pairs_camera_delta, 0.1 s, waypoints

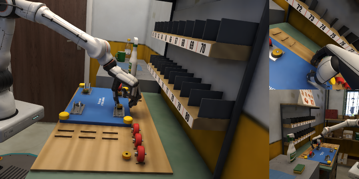R -48 65 947, -8 95 31, 99 5 10, 44, tips 24 30 178, 34 95 178, 9 94 178, -14 57 94, -30 55 85. Base. Camera 423, 12 -94 -31

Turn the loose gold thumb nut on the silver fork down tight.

position x=+18 y=+4 z=-5 rotation rx=+0.4 ry=-0.2 rz=-0.1 grip=-8 thumb thumb_x=-1 thumb_y=+8 thumb_z=-2 ring ring_x=+0 ring_y=+0 ring_z=-1 little little_x=+0 little_y=+0 little_z=+0 | base forward=+0 left=+1 turn_left=+0.0
